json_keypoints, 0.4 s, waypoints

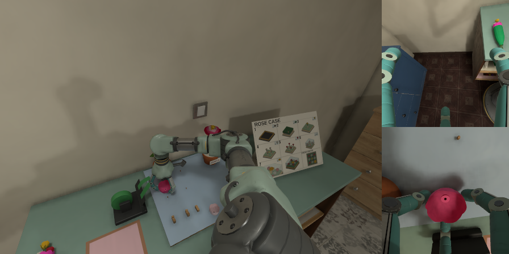R 430 -483 40, -1 0 -100, -27 96 0, 54, tips 0 -34 146, 31 18 146, -30 18 146. L 335 434 402, 73 -24 -64, -15 -97 19, 142, tips 0 82 147, 71 -41 147, -71 -41 147. Base. Head -61 31. Camera 68 -79 668, 42 -75 -51, -87 -49 0
{"right": {"points": [430.8, -482.9, 159.6, 440.3, -518.5, 39.5, 419.9, -447.1, 39.7], "thumb": [0.0, -34.3, 146.3], "index": [31.3, 17.8, 146.3], "middle": [-30.4, 17.6, 146.4]}, "left": {"points": [246.6, 462.3, 478.5, 322.8, 355.3, 417.6, 346.4, 512.6, 386.4], "thumb": [0.0, 82.0, 146.6], "index": [71.1, -41.0, 146.5], "middle": [-71.1, -41.0, 146.5]}, "base": [0.0, 0.0, 0.000], "head": [-1.058, 0.534]}

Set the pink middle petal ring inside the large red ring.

{"right": {"points": [409.9, -470.5, 226.4, 439.5, -513.7, 114.5, 424.3, -457.3, 104.3], "thumb": [0.0, -29.9, 145.0], "index": [25.7, 14.4, 144.7], "middle": [-24.7, 14.3, 144.9]}, "left": {"points": [246.7, 462.3, 478.5, 322.9, 355.3, 417.6, 346.4, 512.6, 386.4]}}
